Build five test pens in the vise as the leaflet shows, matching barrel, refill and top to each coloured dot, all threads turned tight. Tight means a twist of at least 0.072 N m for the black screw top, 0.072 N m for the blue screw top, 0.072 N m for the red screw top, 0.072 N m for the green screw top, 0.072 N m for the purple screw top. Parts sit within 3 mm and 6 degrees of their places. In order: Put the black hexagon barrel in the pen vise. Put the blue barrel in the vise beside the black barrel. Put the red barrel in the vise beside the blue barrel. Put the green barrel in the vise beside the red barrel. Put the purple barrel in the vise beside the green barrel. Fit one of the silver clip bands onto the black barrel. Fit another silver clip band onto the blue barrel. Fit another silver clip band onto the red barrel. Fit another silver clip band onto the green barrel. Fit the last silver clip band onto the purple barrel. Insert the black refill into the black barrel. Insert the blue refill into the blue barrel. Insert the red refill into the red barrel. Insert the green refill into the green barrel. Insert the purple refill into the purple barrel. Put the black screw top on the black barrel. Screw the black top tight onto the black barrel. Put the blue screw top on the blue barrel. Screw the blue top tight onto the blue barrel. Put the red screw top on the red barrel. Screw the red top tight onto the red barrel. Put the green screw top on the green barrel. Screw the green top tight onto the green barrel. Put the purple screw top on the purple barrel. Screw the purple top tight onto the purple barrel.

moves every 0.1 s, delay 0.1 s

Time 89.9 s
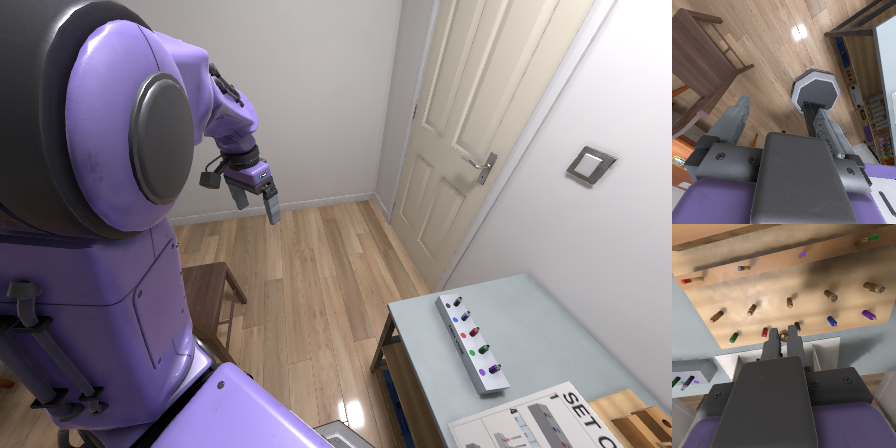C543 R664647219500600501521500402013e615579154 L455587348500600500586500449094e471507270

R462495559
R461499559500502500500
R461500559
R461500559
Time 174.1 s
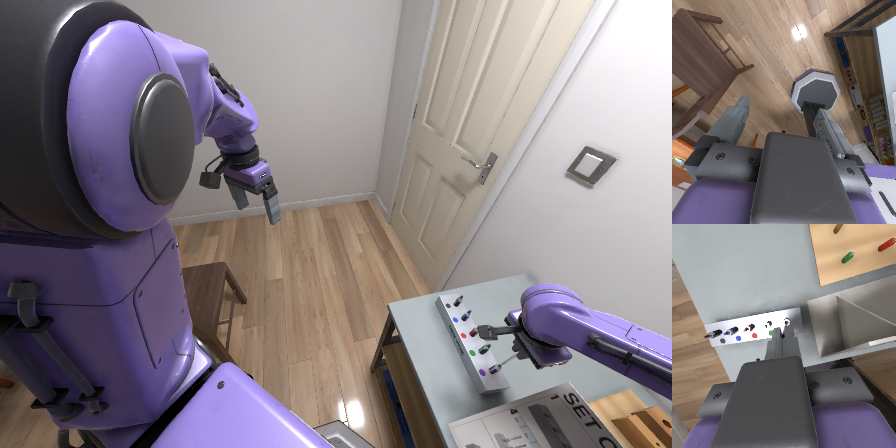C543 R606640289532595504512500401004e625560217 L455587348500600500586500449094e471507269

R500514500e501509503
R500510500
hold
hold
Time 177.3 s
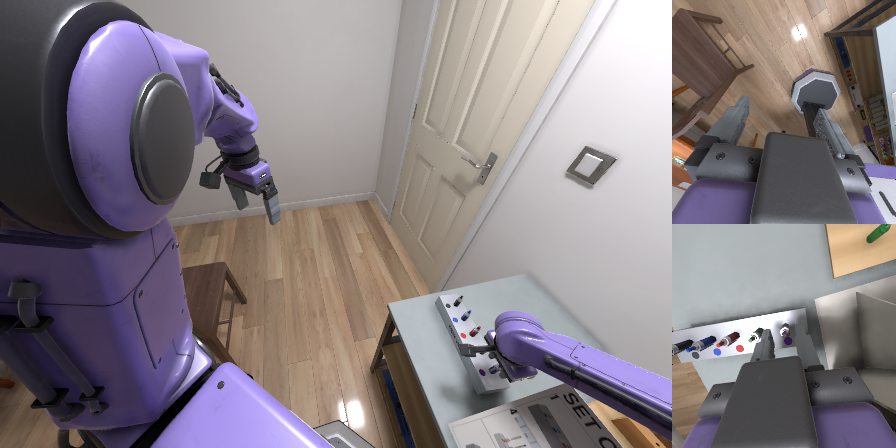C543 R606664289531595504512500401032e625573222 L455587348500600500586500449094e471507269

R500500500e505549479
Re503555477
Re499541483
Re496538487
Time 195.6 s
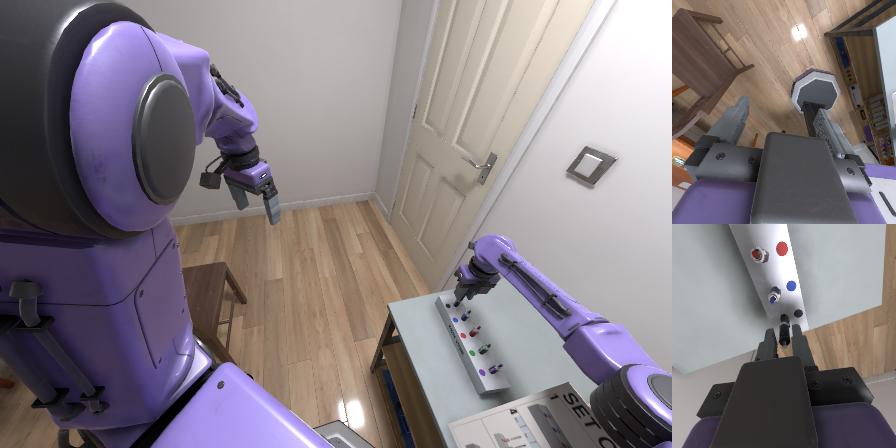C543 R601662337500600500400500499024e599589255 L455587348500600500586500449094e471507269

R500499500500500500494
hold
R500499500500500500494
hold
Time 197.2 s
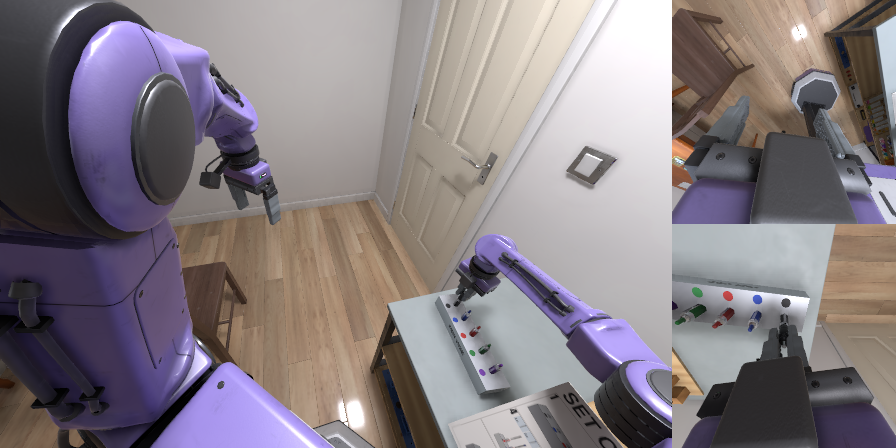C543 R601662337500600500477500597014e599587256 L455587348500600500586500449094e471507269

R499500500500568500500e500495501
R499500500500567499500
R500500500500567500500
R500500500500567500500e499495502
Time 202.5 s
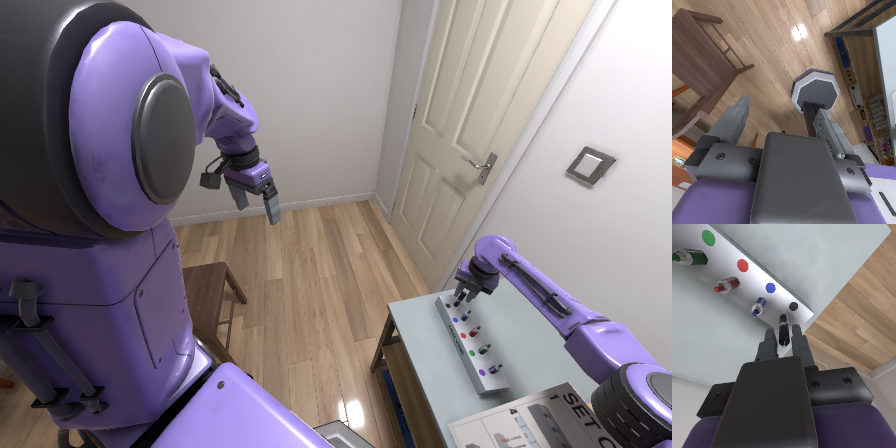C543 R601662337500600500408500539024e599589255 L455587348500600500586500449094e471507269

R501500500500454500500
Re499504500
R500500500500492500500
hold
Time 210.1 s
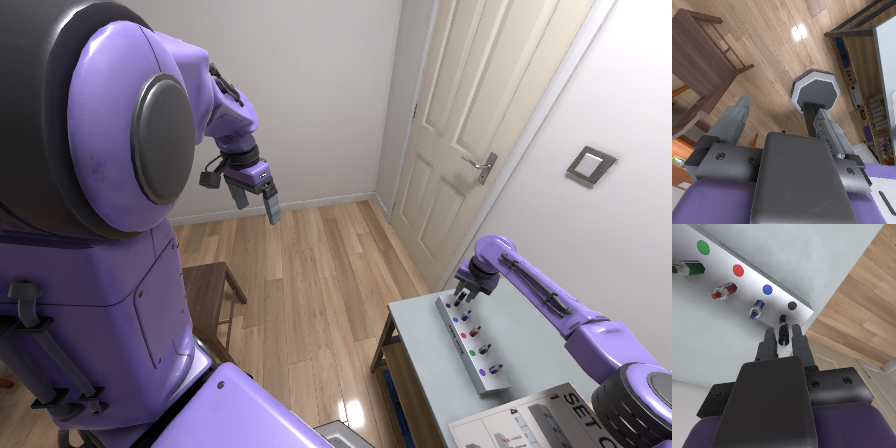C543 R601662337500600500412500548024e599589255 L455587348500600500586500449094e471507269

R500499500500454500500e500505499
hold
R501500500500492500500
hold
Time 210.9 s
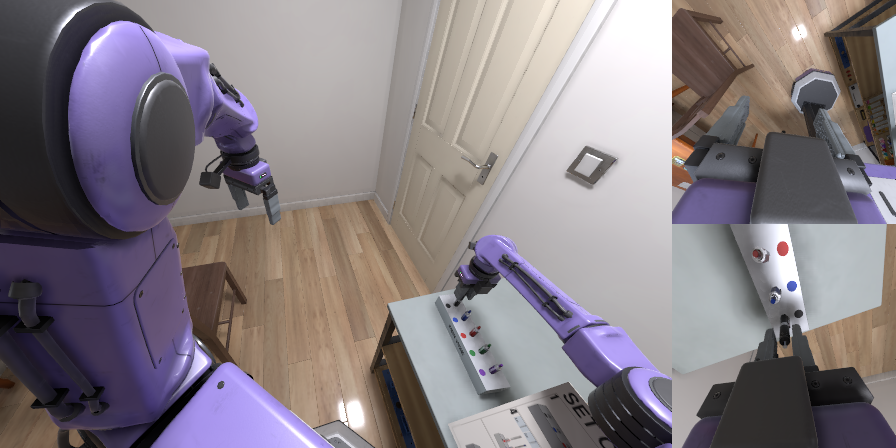C543 R601662337500600500400500499013e599590255 L455587348500600500586500449094e471507269

hold
hold
R500500500500511500500
R500500500500531500500
R500500500500551500500
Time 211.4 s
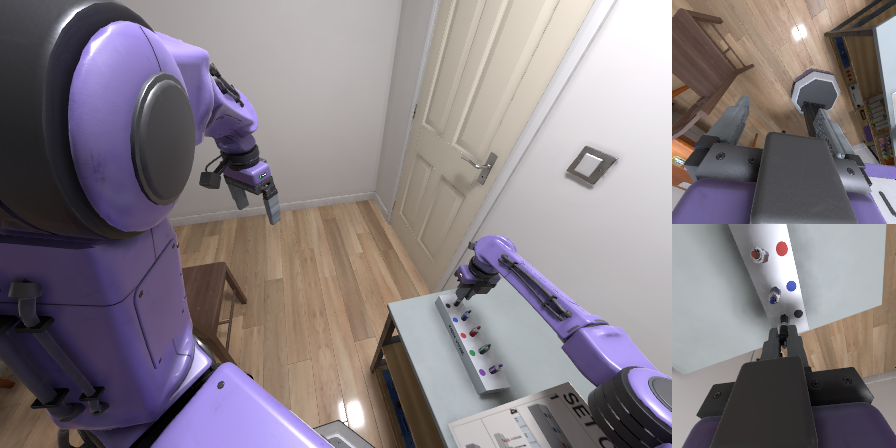C543 R601662337500600500400500505013e599590255 L455587348500600500586500449094e471507269

R500500500500563500500e500496500
R500500500500566500500
R500500500500566500500
R500500500500566500500
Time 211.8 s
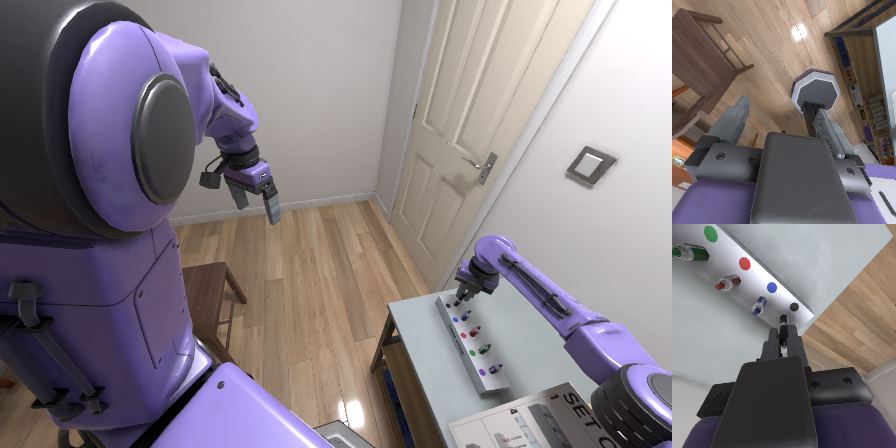C543 R601662337500600500427500568013e599588255 L455587348500600500586500449094e471507269

R500500500500566500500e500496500
R500500500500567500500
R500500500500567500500
R500500500500567500500
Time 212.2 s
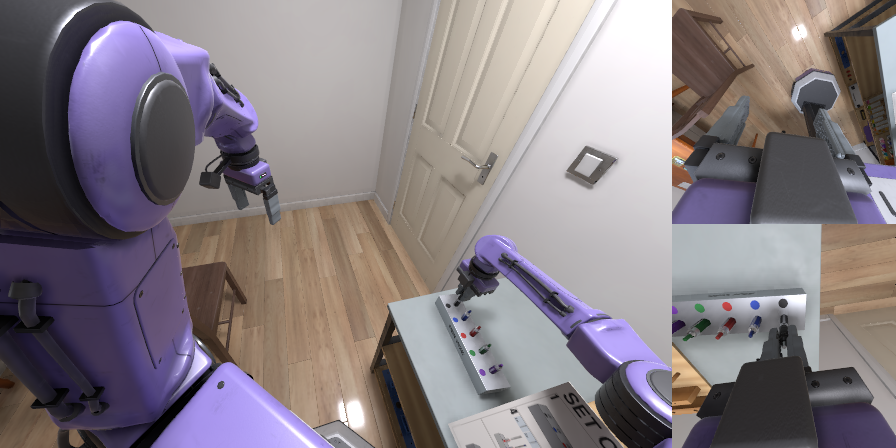C543 R601662337500600500495500600013e599586256 L455587348500600500586500449094e471507269

R500500500500566500500e499495502
R500500500500566500500
R500500500500566500500
R500500500500567500500e499495502
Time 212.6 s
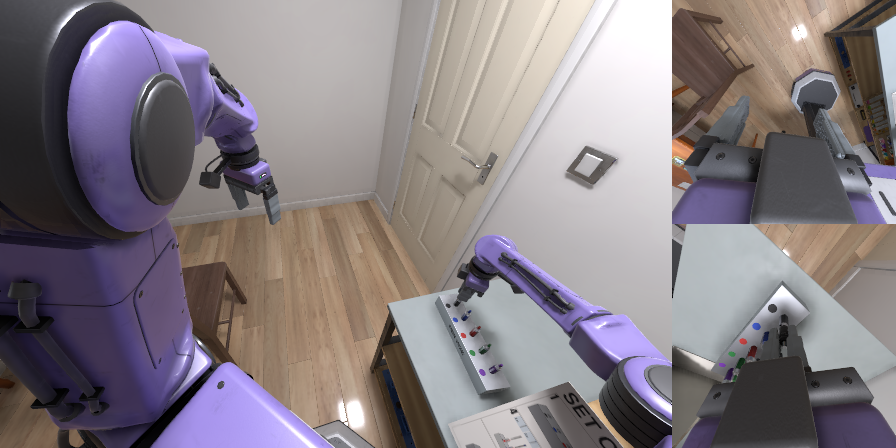C543 R601662337500600500566500575013e598584256 L455587348500600500586500449094e471507269

R500500500500567500500
R500500500500567500500
R500500500500566500500e499495501
R500500500500566500500
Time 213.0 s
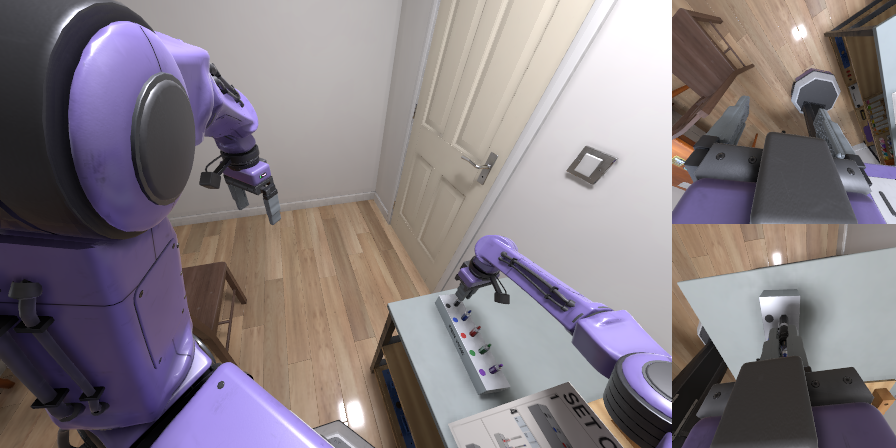C543 R601662337500600500600500508013e598582257 L455587348500600500586500449094e471507269

R500500500500566500500
R500500500500563500500
R500500500500558500500e498496503
R500500500500550500500
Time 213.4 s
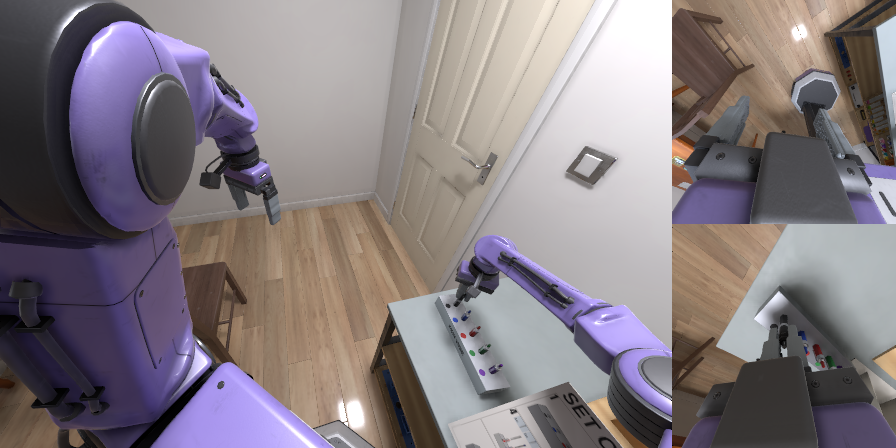C543 R601663337500600500579500438013e597580258 L455587348500600500586500449094e471507270

R500500500500544500500
R500500500500538500500
R500500500500535500500
R500500500500531500500
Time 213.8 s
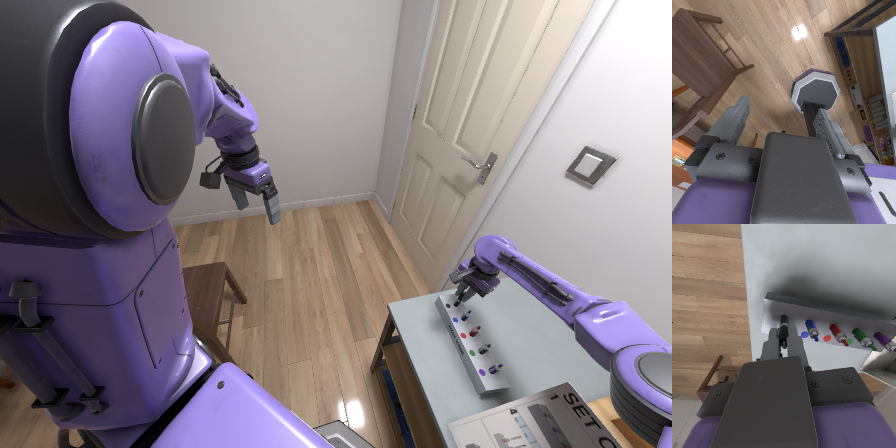C543 R601663337500600500539500408014e597579258 L455587348500600500586500449094e471507270

R500500500500528500500
R500500500500526500500e500501501
R500500500500524500500
R500500500500524500500
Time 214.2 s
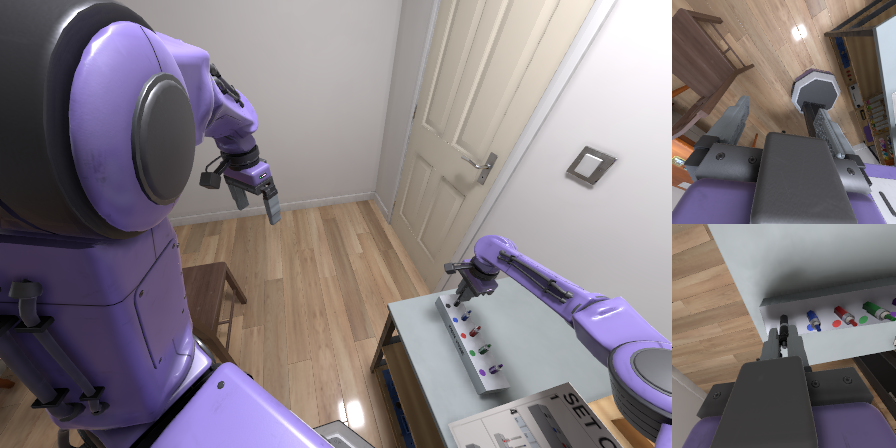C543 R601662337500600500507500400014e596578258 L455587348500600500586500449094e471507269

R500500500500524500500
R500500500500524500500
R500500500500524500500
R500500500500520500500
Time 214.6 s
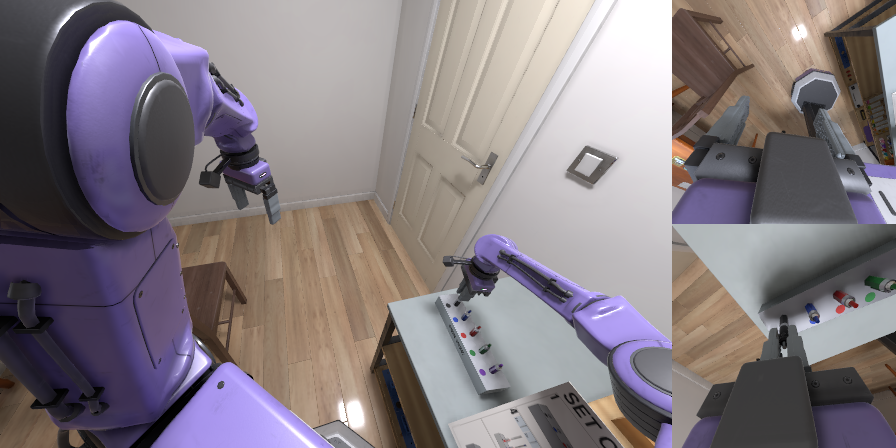C543 R601662337500600500480500402014e596577259 L455586348500600500586500449094e471507269

R500500500500513500500
hold
hold
hold
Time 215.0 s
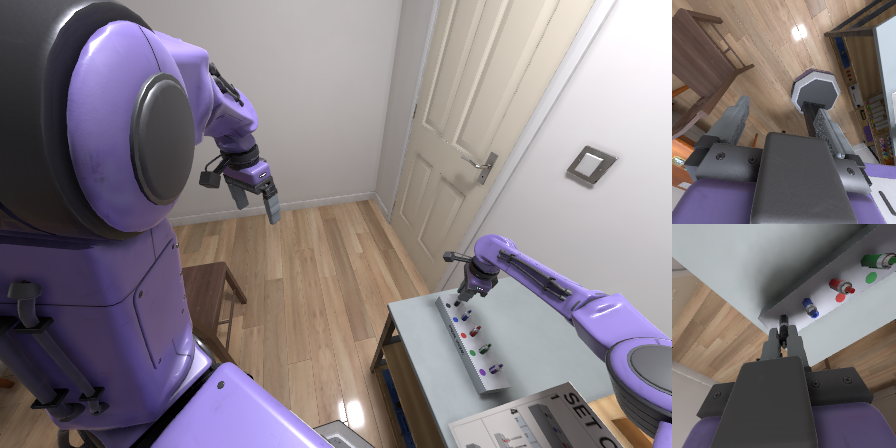C543 R601662337500600500466500406013e595577259 L455586348500600500586500449094e471507269

R500500500500494500500
R500500500500489500500
R500500500500489500500
R500500500500493500500
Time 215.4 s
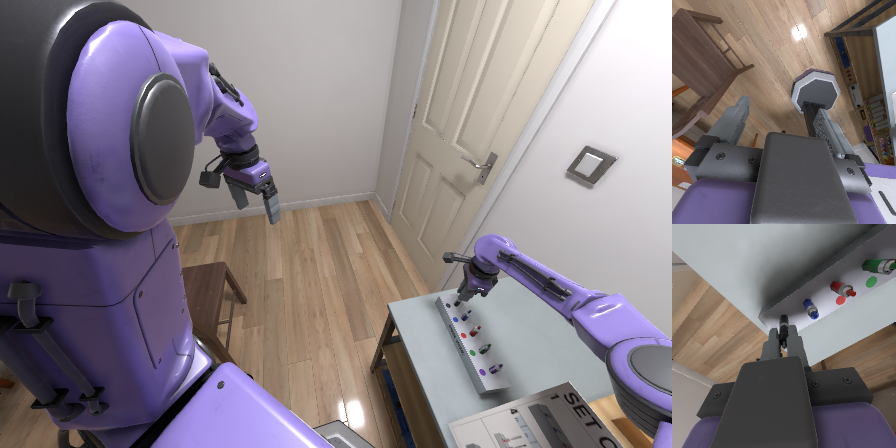C543 R601662337500600500474500403013e595577259 L455586348500600500586500449094e471507269

hold
hold
hold
R500500500500500500519
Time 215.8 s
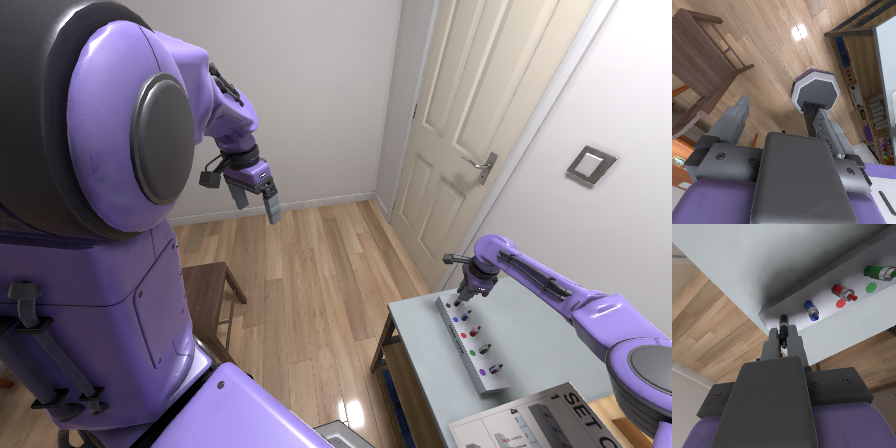C543 R601662337500600500476500403013e595577259 L455586348500600500586500449094e471507269

hold
hold
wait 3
Re502504498
Re506510495
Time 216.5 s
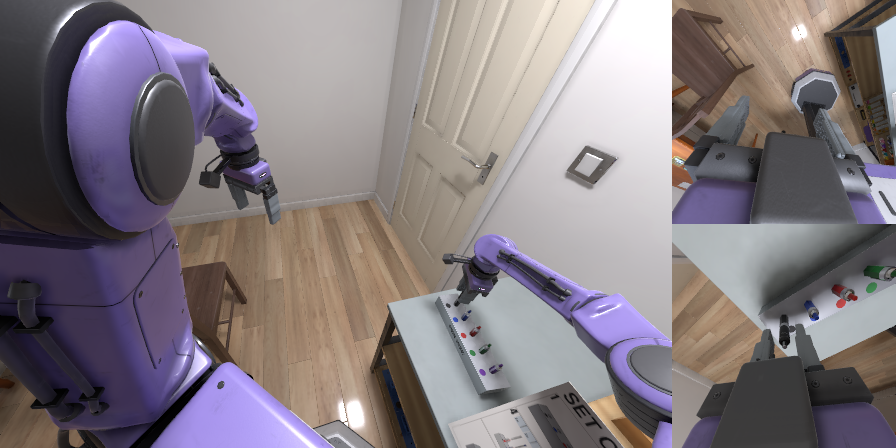C543 R601662337500600500476500403032e596577259 L455586348500600500586500449094e471507269

Re508516494
Re508520493
Re507520492
Re505522494
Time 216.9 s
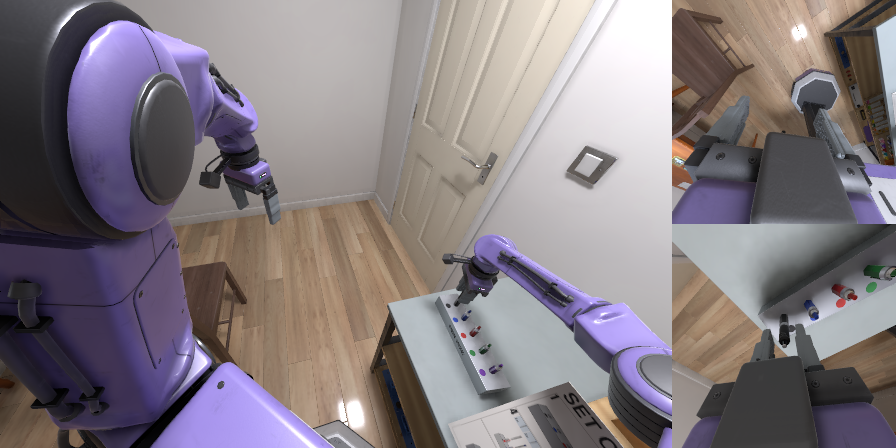C543 R601662337500600500476500403032e598583257 L455587348500600500586500449094e471507269

Re503523494
Re501523495
Re499524496
Re498523496
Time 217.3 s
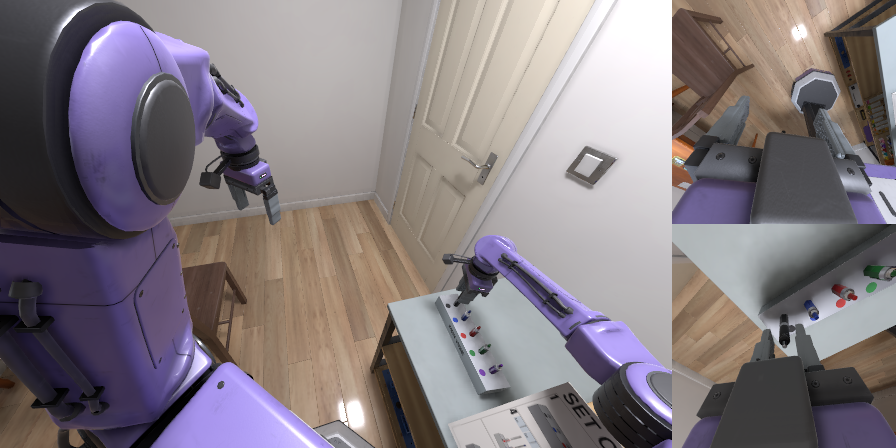C543 R601663337500600500476500403032e599591255 L455587348500600500586500449094e471507269

Re496522496
hold
hold
hold
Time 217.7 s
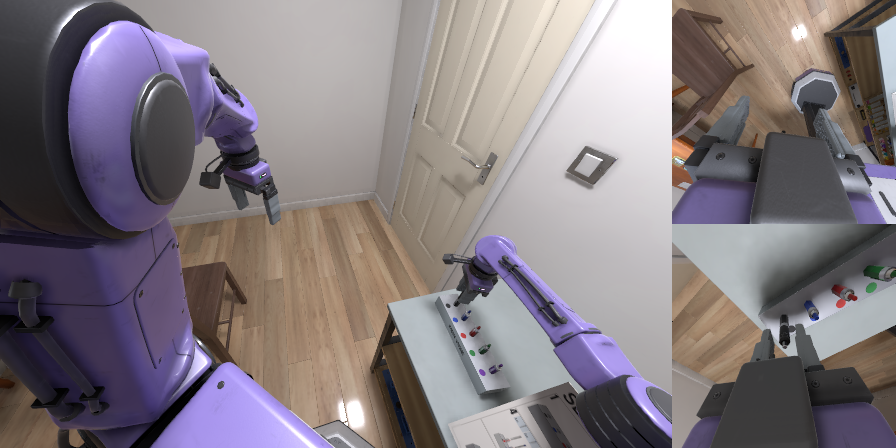C543 R601663337500600500476500403032e598597254 L455587348500600500586500449094e471507269

hold
R500485500500496500500
R500469500500492500500e507491498
R501449498500487500500e513484495
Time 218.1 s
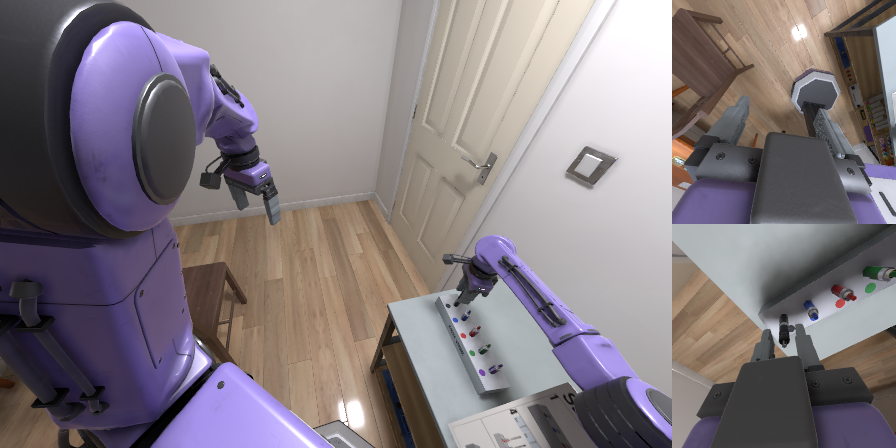C543 R601659337500600500480500402032e599595253 L455587348500600500586500449094e471507269

R502441493500484500500e517482492
R508448477500482500500e530485478
R515463459499481500500e540492462
R522483442499482500500e546502448
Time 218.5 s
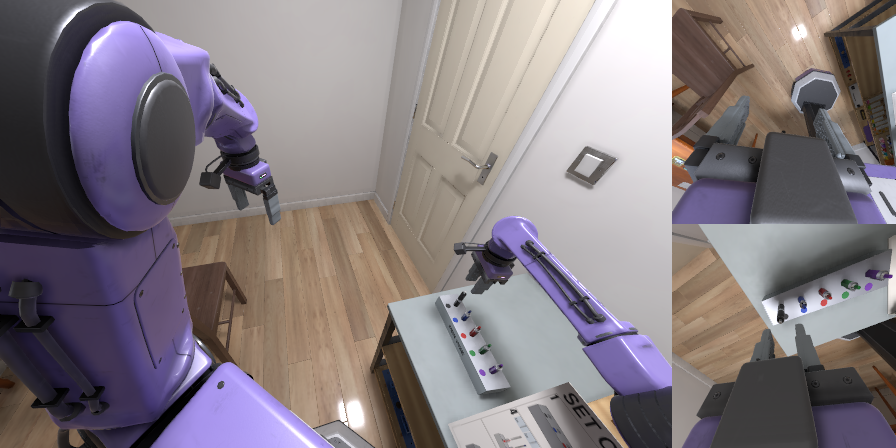C543 R603642331500600501499501400032e608590247 L455587348500600500586500449094e471507269

R525495434499483500500e544505439
R526501431499484501500e539505434
R525503431499484501500e532504434
R524503431498484501500e526501433
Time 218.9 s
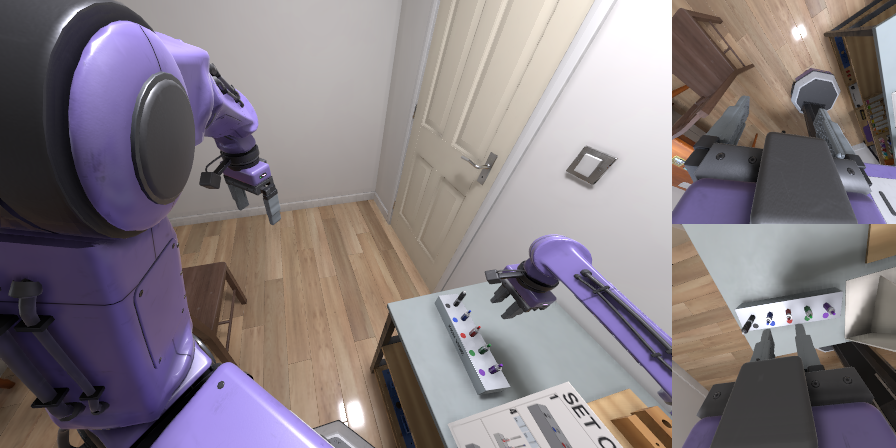C543 R611640310500600501518501402032e621592226 L455587348500600500586500449094e471507270

R524504431498484500500e520500434
R525503431498484500500e515496433
R525504430499484500500e510493431
R525503430499485501500e505489430
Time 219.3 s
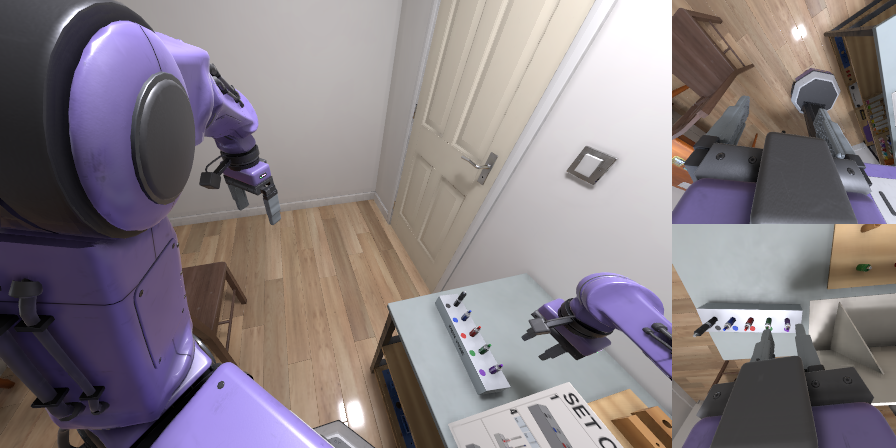C543 R619641287501600501536500407032e627591203 L455587348500600500586500449094e471507270

R524504430499485501500
R525504431499485501500
R525503431499484500500
R525503431499484500500
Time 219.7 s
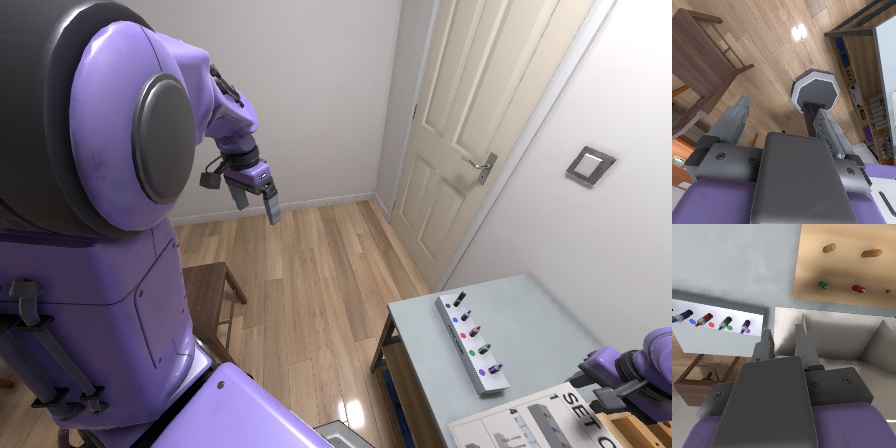C543 R628642264500600501552501415032e627585180 L455587348500600500586500449094e471507270

R525503431499484500500
R524503431499484501500
R524503431499484501500
R524502432499485501500
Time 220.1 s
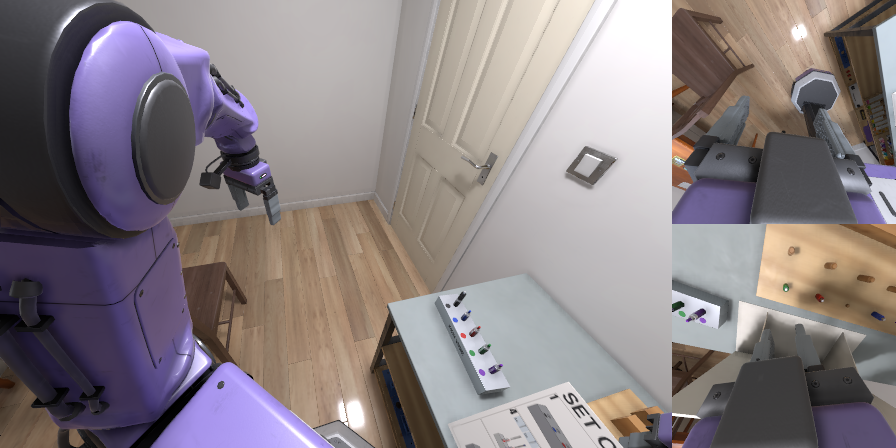C543 R636643241500600501567500426032e619573160 L455587348500600500586500449094e471507270

R525502432499485500500
R525502432499485500500
R525503432500484500500e467476470
R525503432500484500500
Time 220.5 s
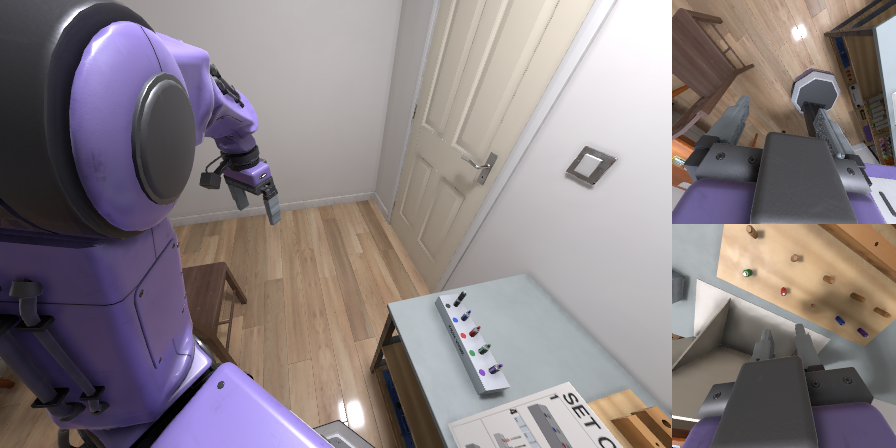C543 R644644219500600500579500439032e608564147 L455587348500600500586500449094e471507270

R525503432500484500500
R524504433499484500500
R524509435499483500500
R521524443499481500500
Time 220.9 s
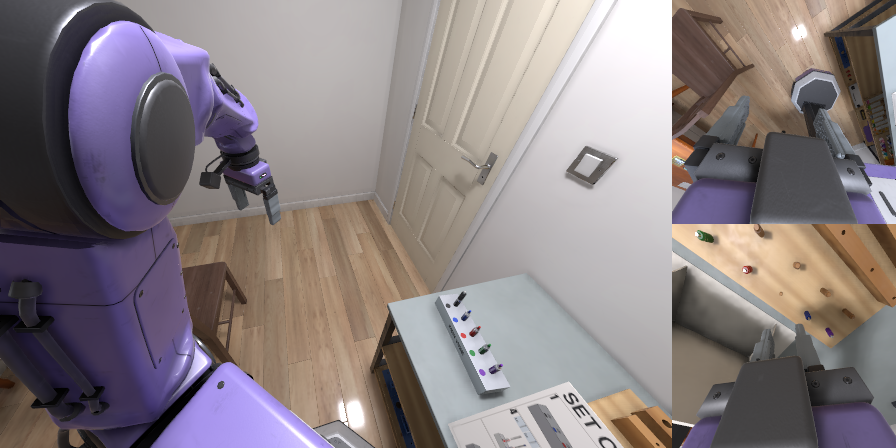C543 R653646196500600500589500455032e598560140 L455587348500600500586500449094e471507270

R516541455500480500500
R510556473500479499500
R505563487500481499500
R501557497499484499500
